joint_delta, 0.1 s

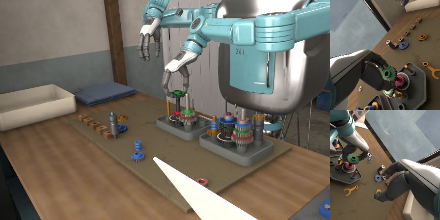R joints 92 69 -63 135 77 -80 46, 427 -230 1055, 0 0 -100, 94 34 0, 57, tips 15 11 125, 24 83 126, 7 83 125. L joints 95 5 -91 107 49 -93 94, 449 -68 951, 0 0 -100, -99 13 0, 44, tips 16 -14 124, 24 -73 125, 7 -73 125. Torso joints 272. Base. Camera 1048 652 1227, -57 -75 -34, -78 62 -6

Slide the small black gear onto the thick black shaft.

R500500500500500500500501t500500500i500500500m500500500 L496500496501495501503485t500487498i499507499m500508498 B500500500
